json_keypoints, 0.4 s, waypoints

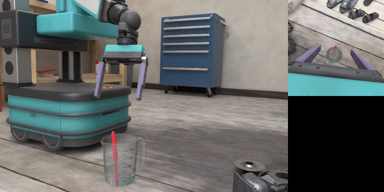R 531 -312 295, 10 -41 -91, -97 -24 0, 128. Camera 1005 -966 396, -50 86 -13, 86 50 2
{"arm": {"points": [518.5, -263.2, 403.8, 602.6, -294.6, 295.1, 458.9, -330.0, 294.9]}}

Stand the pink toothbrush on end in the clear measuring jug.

{"done": true}
